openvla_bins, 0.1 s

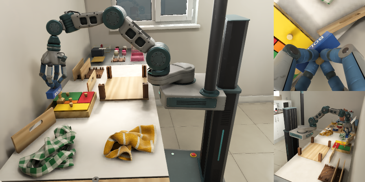R -405 -35 1001, -11 97 23, -99 -10 -7, 11, tips 0 -15 156, 16 0 156, 0 15 156, -14 0 156. Base. Camera 575, -4 -90 -43

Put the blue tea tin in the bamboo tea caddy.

118 125 139 129 126 127 0 128 128 128 128 128 128 128 128 128 128 128 128 128 128 128
